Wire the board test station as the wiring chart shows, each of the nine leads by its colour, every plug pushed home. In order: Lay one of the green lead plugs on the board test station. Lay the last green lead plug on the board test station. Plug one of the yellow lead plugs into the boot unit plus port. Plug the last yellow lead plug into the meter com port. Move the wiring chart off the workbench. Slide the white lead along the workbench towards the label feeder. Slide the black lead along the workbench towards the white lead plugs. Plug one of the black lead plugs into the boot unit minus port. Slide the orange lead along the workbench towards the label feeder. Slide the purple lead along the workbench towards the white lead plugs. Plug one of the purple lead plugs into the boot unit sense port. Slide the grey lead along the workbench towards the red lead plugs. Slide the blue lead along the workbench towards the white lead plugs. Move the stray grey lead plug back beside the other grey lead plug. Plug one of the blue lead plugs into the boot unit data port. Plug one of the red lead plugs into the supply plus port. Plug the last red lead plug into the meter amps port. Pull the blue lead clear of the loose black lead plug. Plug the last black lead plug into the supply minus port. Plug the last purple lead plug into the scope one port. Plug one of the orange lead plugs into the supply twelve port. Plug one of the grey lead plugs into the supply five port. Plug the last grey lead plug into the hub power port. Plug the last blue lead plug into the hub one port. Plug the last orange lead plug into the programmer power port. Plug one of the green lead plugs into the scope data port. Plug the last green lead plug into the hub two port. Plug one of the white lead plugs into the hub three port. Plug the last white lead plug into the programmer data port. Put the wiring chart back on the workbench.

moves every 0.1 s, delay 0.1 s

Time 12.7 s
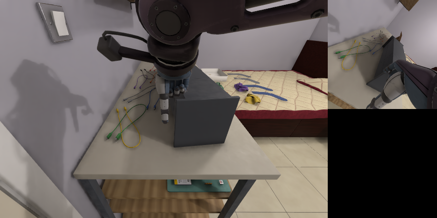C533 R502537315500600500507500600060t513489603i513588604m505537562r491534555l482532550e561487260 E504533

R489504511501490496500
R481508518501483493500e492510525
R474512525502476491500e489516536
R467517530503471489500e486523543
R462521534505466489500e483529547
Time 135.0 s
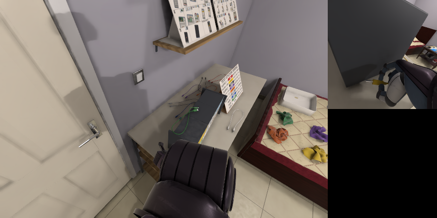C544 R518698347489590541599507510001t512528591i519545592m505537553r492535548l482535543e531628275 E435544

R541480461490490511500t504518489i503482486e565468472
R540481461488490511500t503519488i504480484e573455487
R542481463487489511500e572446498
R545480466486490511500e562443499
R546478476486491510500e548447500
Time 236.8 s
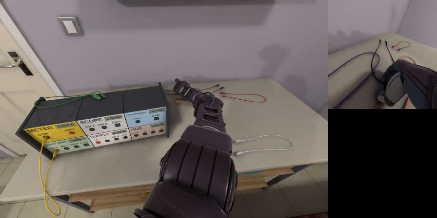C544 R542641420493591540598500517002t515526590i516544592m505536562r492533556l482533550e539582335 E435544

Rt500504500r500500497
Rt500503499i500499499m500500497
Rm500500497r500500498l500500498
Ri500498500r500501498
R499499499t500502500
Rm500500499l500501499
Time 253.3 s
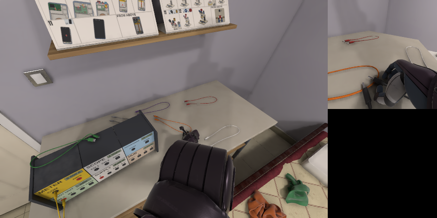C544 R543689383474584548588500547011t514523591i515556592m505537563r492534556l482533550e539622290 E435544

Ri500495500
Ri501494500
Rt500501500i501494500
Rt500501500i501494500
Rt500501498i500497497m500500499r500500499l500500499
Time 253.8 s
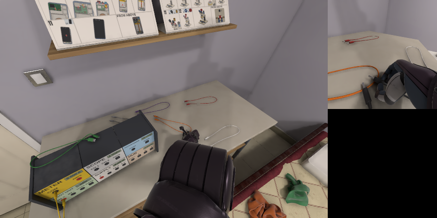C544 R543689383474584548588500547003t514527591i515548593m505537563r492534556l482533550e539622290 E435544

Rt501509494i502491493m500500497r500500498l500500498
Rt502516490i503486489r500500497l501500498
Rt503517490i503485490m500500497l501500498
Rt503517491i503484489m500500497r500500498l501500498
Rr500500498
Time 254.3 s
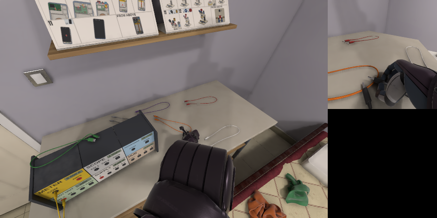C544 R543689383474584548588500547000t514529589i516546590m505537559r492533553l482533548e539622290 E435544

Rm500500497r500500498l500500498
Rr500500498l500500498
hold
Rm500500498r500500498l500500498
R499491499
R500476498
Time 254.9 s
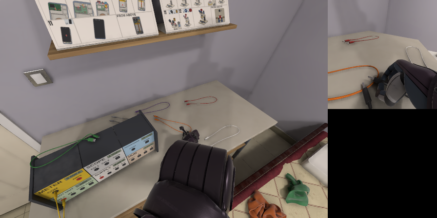C544 R543689383474584548588500547000t514529589i516546590m505537555r492533550l482533545e539622290 E435544

R504469492m500501498r500501499l500501499e523494485
R510473482
R516483473
R520492468
R516497473r499501499l500501499
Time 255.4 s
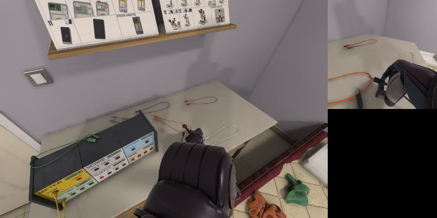C544 R548678375475584548588500547000t514529589i516546590m505538553r492534548l482534544e550620278 E435544

R508500485
hold
hold
Rr500501499
hold
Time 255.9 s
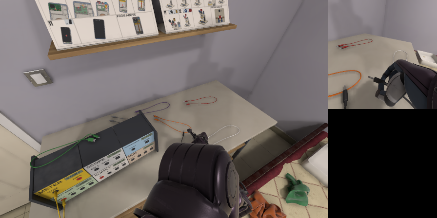C544 R552678370474584548588500547000t514529589i516546590m505538553r491535548l482535543e551619274 E435544

B502504501
B505510502
B509518503
B513526504
B517534505
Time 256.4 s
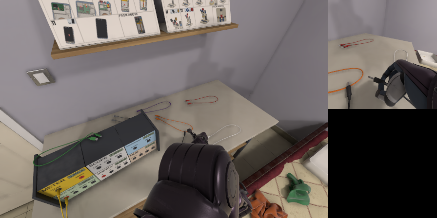C544 R551678370474584548588500547000t514529589i516546590m505538553r491536547l482535543e550619273 E435544

B520540506
B523546507
B525550508
B527555508
B529559509
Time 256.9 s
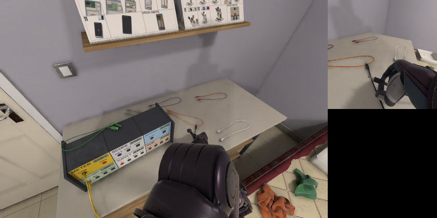C544 R551678370474584548588500547000t514529589i516546590m505538553r491536547l482535543e551619274 E435544

B530562510
B531564510
B532565510
B532565510
B532564510
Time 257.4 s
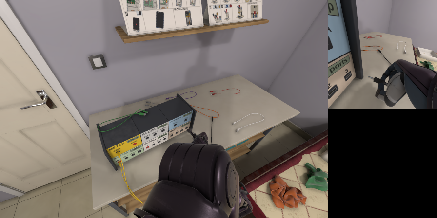C544 R551678370474584548588500547000t514529589i516546590m505538553r491536547l482535543e551619274 E435544

B531562509
B529559509
B527556509
B526551508
B523546507
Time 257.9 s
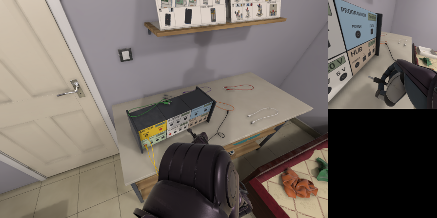C544 R552678371474584548588500547000t514529589i516546590m505538553r491536547l482535543e552619275 E435544

B520540506
B517535505
B514527504
B510520503
B506512502
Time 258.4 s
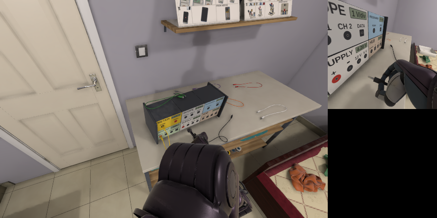C544 R552677371475584548588500547000t514529589i516546590m505538553r491536547l482535543e552619275 E435544

hold
hold
B500500500
hold
R488499494496500505500
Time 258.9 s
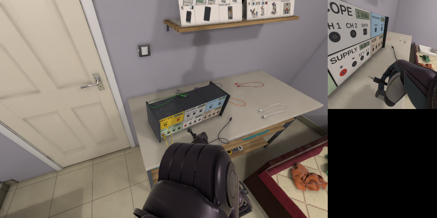C544 R551678370474584548588500547000t514529589i516546590m505538553r491536547l482535543e551619274 E435544

R472499488490500514500
R461500485484499523500
R458501483480499527500
R458502483478499529500
R457501484478500530500
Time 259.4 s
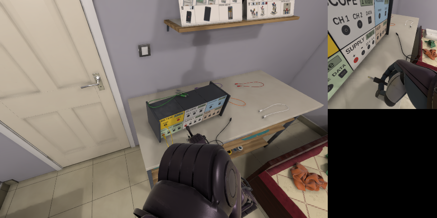C544 R539678365453582533584531544000t514529589i516546590m505538553r491536547l482535543e555617276 E435544

R456502488478501529500
R454503493478501528500t503518490i504483489e493499526
R459504504482501523500e487501531
R470505516488501515500
R483504518494501507500
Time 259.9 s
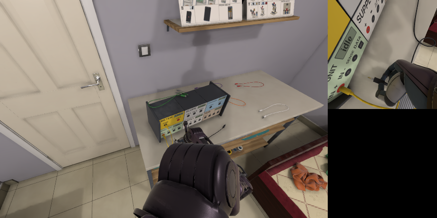C544 R517679360420559509559577524000t514529590i516545591m505538553r491536547l482535543e554616286 E435544

R493501511
hold
R499499499
hold
hold
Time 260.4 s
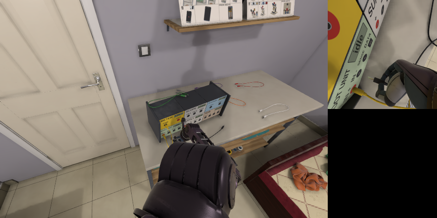C544 R513680364416554506554582519000t514529590i516545591m505538553r491536547l482535543e550616293 E435544

R497500504
R495500508
R494500510
R494499510
R496499506
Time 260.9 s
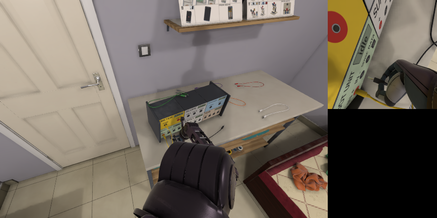C544 R511680367416554506554582519000t514529590i516545591m505538553r491536547l482535543e548616295 E435544

hold
R499500500
hold
hold
R499499500
R498499502
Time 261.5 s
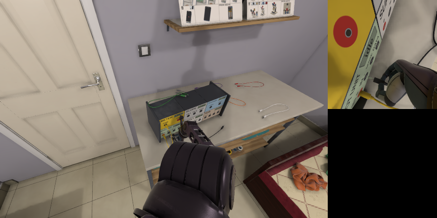C544 R511680369416554506554582519000t514529590i516545591m505538553r491536547l482535543e547616297 E435544

R497499503
R497499504
R498499503
R498499502501501500500
R498499501
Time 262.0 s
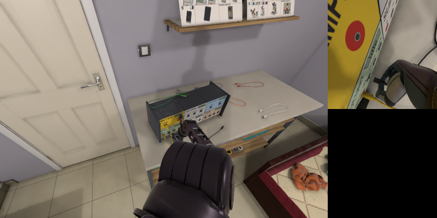C544 R510680370416554506554582519000t514529590i516545591m505538553r491536547l482535543e546616299 E435544

R498499501
hold
hold
hold
R497499501500501500500
R496499503499503500500
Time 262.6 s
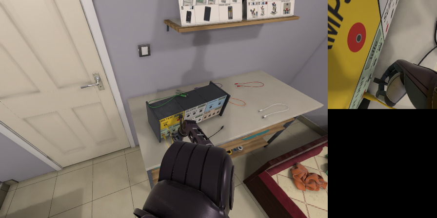C544 R510680371416554508555582519000t514529590i516545591m505538553r491536547l482535543e546616299 E435544

R495499504499505499500
R495499506500505499500
R494499506501505500500
R495499506502504500500
R494498507502503500500
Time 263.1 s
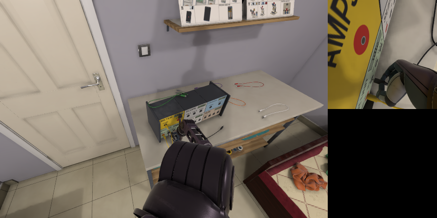C544 R509680373417554513556582514000t512529590i516545591m505538553r491536547l482535543e544617299 E435544

R493497509
R492497510
R492497510
R493498508
hold
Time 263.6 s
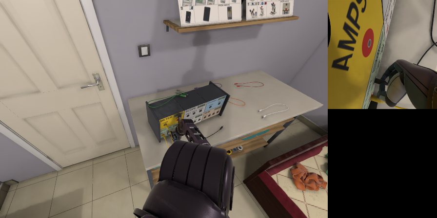C544 R507680375418555516556581514000t511529589i516546591m505538553r491536547l482535543e543617301 E435544

hold
R495498503i504483489
R496498501t504511495i502490494m500499503r500500501l501499502
R497498500t503501500i500502499m500500505r500499505l501498504
Rt503494502i499509500m500499508r500498507l501498505
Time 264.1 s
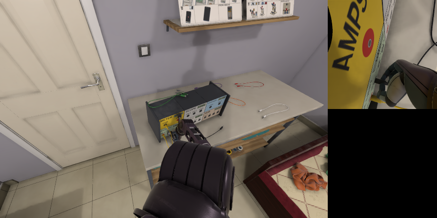C544 R508679374418554516556581514000t512529589i516547591m505537555r491535548l482534544e543617299 E435544

Rt503493502i499509500r500499506l500499506
Ri499508500m500500504
Rt500498500i499503501r500500502
Rm500500503r500500502
Ri500499501
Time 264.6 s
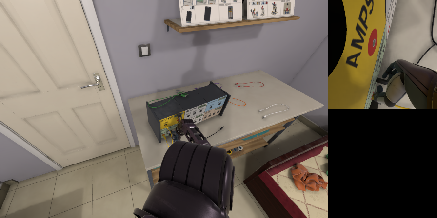C544 R507679375417554516556581514011t514523591i514557592m505537561r492534555l482533550e544617299 E435544

R505494496501499499500t500502499i500498499m500500501r500500501
R520482490503497495500t500501500i500499500
R528467488506493491500i500499500
R522453491510489485500
R511444498514486481500
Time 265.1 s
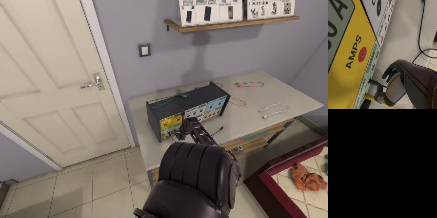C544 R515671371421560514562575522009t514524590i514555592m506537562r492534556l482533550e551614295 E435544

R502440503517484479500e534469507
R497440506519483479500e532465513
R494441506520482479500e525469513
R493441507521483481500e516476511
R492441509521484482500e512478511
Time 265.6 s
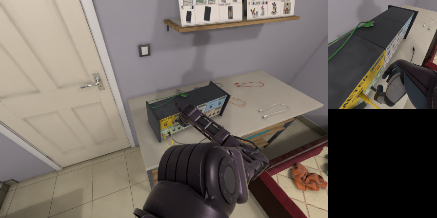C544 R517643373442580517571539558009t514524591i514555592m506537562r492534556l482533550e566601297 E435544

R488447514521486484500e507481515
R483461522520488486500e499486520
R483476523516490490500
R489488514
R495496504503499498500
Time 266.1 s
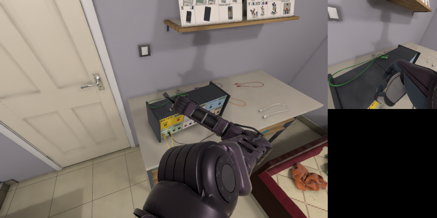C544 R512623382457584533561501579009t514524591i514555592m505537562r492534556l482533550e568593305 E435544

hold
hold
hold
B498496499
B494489498
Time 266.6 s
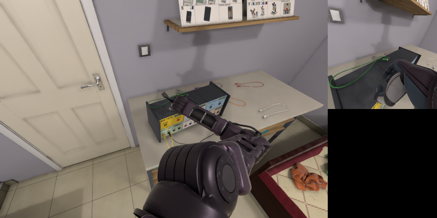C544 R511623383457584534562500579009t514524591i514555592m506537562r492534556l482533550e568593306 E435544

R501500500 B489480496
B485472494
B481464493
B477457492
B474451490
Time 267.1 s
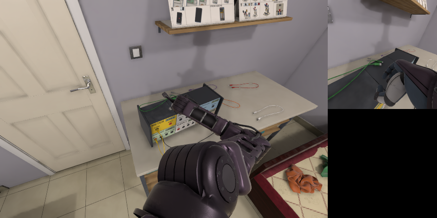C544 R512623383457584534562500579009t514524591i514555592m506537562r492534556l482533550e566593304 E435544

B472448489
B471445489
B469444489
B470445489
B471446489
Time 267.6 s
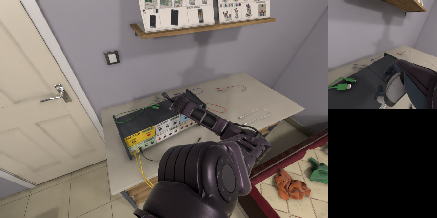C544 R511623383457584534562500579009t514524591i514555592m506537562r492534556l482533550e564593303 E435544

B472448489
B474452490
B478458492
B482465494
B486473495
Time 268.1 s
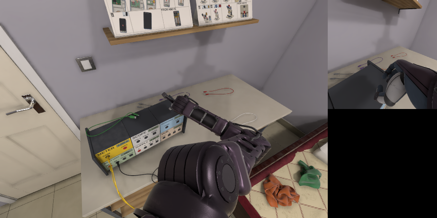C544 R511623382457584533562500579009t514524591i514555592m506537562r492534556l482533550e566593304 E435544

B490481496
B494490498
B497495499
B497493498
B495485497
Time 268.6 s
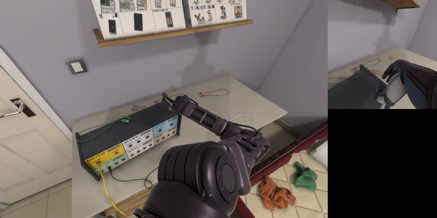C544 R511623383457584534562500579009t514524591i514555592m506537562r492534556l482533550e568593306 E435544

B491476495
B487468493
B484461492
B482455491
B481450490
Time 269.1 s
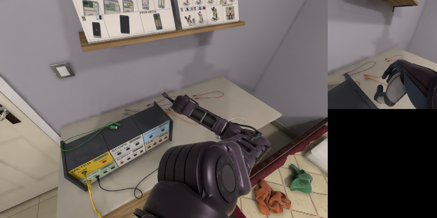C544 R512623383457584534562500579009t514524591i514555592m506537562r492534556l482533550e565593304 E435544

B479447489
B478444488
B477443488
B478444488
B478446489
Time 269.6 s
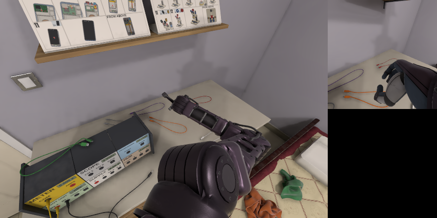C544 R511623383457584534562500579009t514524591i514555592m506537562r492534556l482533550e567593305 E435544

B480449490
B481452490
B483457491
B486464493
B489471494
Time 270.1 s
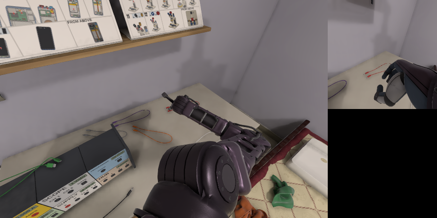C544 R511623382457584534562500579009t514524591i514555592m506537562r492534556l482533550e567593304 E435544

B492479495
B495488497
hold
hold
hold
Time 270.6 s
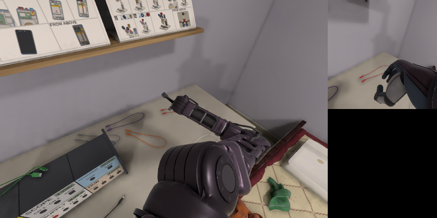C544 R511623382457584534562500579009t514524591i514555592m506537562r492534556l482533550e567593305 E435544

hold
hold
hold
hold
hold
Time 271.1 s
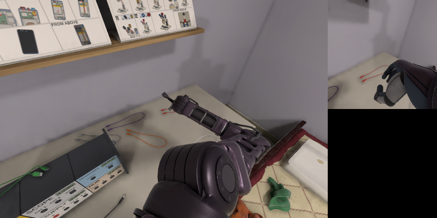C544 R511623383457584534562500579009t514524591i514555592m506537562r492534556l482533550e567593305 E435544

R499500499
R499504500e500504500
R499509500e500509501
R499515499e500516501
R499520499e500521500
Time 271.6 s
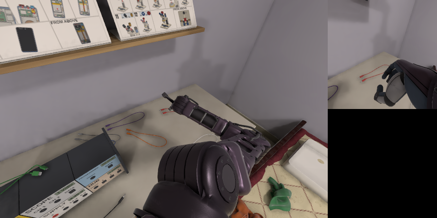C544 R511623383457584534562500579009t514524591i514555592m505537562r492534556l482533550e567592305 E435544

R499525499e499524499
R498527499e499525499
R498527499e499524500
R499524500e500524500
R499523500e500523500
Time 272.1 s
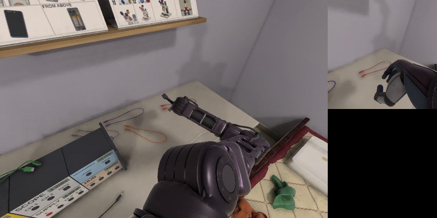C544 R511625383457584534562500579009t514524591i514555592m506537562r492534556l482533550e567594305 E435544

R499523499e500523500
R499521499e500522500
R499522499e500522500
R499521500e500521501
R499522500e500522501
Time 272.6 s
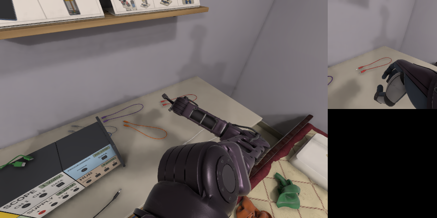C544 R511625383457584534562500579009t514524591i514555592m506537562r492534556l482533550e567593305 E435544

R499521499e500523501
R499523499e500524500
R499523499e500523500
R499522500e500523500
R499522500e500523500
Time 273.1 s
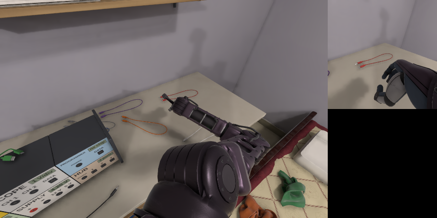C544 R511625383457584534562500579009t514524591i514555592m506537562r492534556l482533550e567593305 E435544

R499522499e500523500
R499521499e500522501
R499517499e501520502
R499512500e501516502
hold
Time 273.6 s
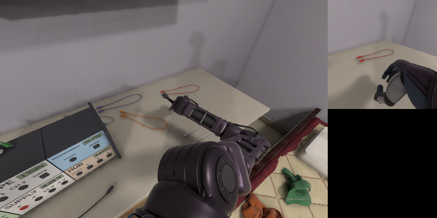C544 R512623383457584534562500579009t514524591i514555592m506537562r492534556l482533550e568593305 E435545

hold
hold
hold
hold
B501504498
B503515493
